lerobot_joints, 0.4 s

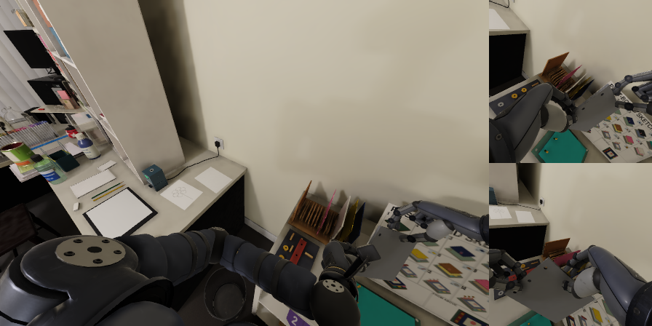R joints 109 69 -112 114 102 -39 12, 499 -206 341, -9 27 -96, 84 54 7, 15, tips 15 32 125, 24 62 125, 6 62 125, -10 41 59, -22 40 53. L joints 37 2 -78 119 -15 -100 152, 417 -144 279, 48 -76 -44, -70 -63 33, 0, tips 15 -39 124, 23 -54 125, 6 -52 125, -10 -42 56, -22 -41 51. Torso joints 798. Base. Camera 125 41 740, 67 37 -64, 48 -88 0
{"right_j1.pos": 108.6, "right_j2.pos": 68.7, "right_j3.pos": -112.5, "right_j4.pos": 114.2, "right_j5.pos": 102.3, "right_j6.pos": -39.4, "right_j7.pos": 11.7, "right_grip.pos": 16, "right_thumb_x.pos": 14.8, "right_thumb_y.pos": 31.5, "right_thumb_z.pos": 124.5, "right_index_x.pos": 24.2, "right_index_y.pos": 62.1, "right_index_z.pos": 125.4, "right_middle_x.pos": 5.8, "right_middle_y.pos": 61.8, "right_middle_z.pos": 124.8, "right_ring_x.pos": -9.9, "right_ring_y.pos": 41.3, "right_ring_z.pos": 58.7, "right_little_x.pos": -21.9, "right_little_y.pos": 40.4, "right_little_z.pos": 52.6, "left_j1.pos": 36.5, "left_j2.pos": 2.4, "left_j3.pos": -78.2, "left_j4.pos": 119.4, "left_j5.pos": -14.9, "left_j6.pos": -99.6, "left_j7.pos": 152.4, "left_grip.pos": 0, "left_thumb_x.pos": 15.0, "left_thumb_y.pos": -38.8, "left_thumb_z.pos": 124.0, "left_index_x.pos": 22.6, "left_index_y.pos": -54.1, "left_index_z.pos": 125.3, "left_middle_x.pos": 6.3, "left_middle_y.pos": -52.4, "left_middle_z.pos": 125.2, "left_ring_x.pos": -10.3, "left_ring_y.pos": -41.8, "left_ring_z.pos": 56.2, "left_little_x.pos": -21.7, "left_little_y.pos": -41.2, "left_little_z.pos": 50.9, "t1.pos": 798.1, "forward.pos": 0.0, "left.pos": 0.0, "turn_left.pos": 0.0}

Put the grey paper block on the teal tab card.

{"right_j1.pos": 108.6, "right_j2.pos": 68.7, "right_j3.pos": -112.4, "right_j4.pos": 114.2, "right_j5.pos": 102.4, "right_j6.pos": -39.5, "right_j7.pos": 11.7, "right_grip.pos": 18, "right_thumb_x.pos": 14.9, "right_thumb_y.pos": 30.7, "right_thumb_z.pos": 125.0, "right_index_x.pos": 23.4, "right_index_y.pos": 62.9, "right_index_z.pos": 126.0, "right_middle_x.pos": 5.8, "right_middle_y.pos": 62.2, "right_middle_z.pos": 125.5, "right_ring_x.pos": -9.9, "right_ring_y.pos": 40.4, "right_ring_z.pos": 64.5, "right_little_x.pos": -21.7, "right_little_y.pos": 39.5, "right_little_z.pos": 56.1, "left_j1.pos": 32.1, "left_j2.pos": -1.9, "left_j3.pos": -74.5, "left_j4.pos": 119.6, "left_j5.pos": -12.7, "left_j6.pos": -102.5, "left_j7.pos": 157.3, "left_grip.pos": 0, "left_thumb_x.pos": 17.9, "left_thumb_y.pos": -60.4, "left_thumb_z.pos": 114.7, "left_index_x.pos": 20.9, "left_index_y.pos": -44.0, "left_index_z.pos": 121.2, "left_middle_x.pos": 5.7, "left_middle_y.pos": -41.3, "left_middle_z.pos": 119.6, "left_ring_x.pos": -10.5, "left_ring_y.pos": -42.1, "left_ring_z.pos": 56.0, "left_little_x.pos": -21.3, "left_little_y.pos": -41.2, "left_little_z.pos": 50.8, "t1.pos": 797.5, "forward.pos": 0.0, "left.pos": 0.0, "turn_left.pos": 0.0}
